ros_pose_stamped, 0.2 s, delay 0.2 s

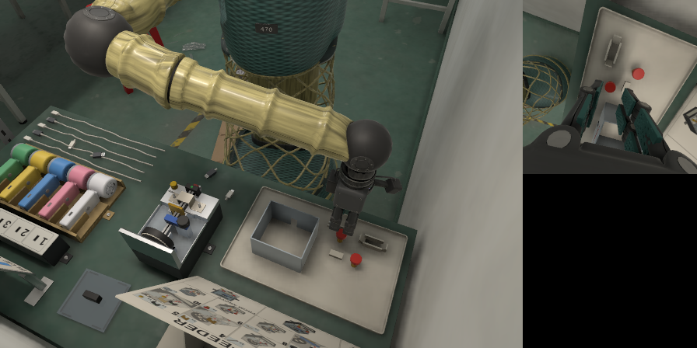R 701 243 104, 0 -1 -100, 98 -22 0, 34. Base. Camera 1140 167 815, -59 -13 -79, -17 98 -4
pose: {position: {x: 0.7006, y: 0.2434, z: 0.1044}, orientation: {x: 0.780, y: 0.625, z: -0.002, w: 0.003}}
gripper: {position: 0.0345}
base: {forward: 0.0000, left: 0.0000, turn_left: 0.000}

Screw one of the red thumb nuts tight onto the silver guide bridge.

pose: {position: {x: 0.7019, y: 0.2452, z: 0.1025}, orientation: {x: 0.778, y: 0.629, z: 0.002, w: 0.000}}
base: {forward: 0.0001, left: 0.0000, turn_left: 0.000}
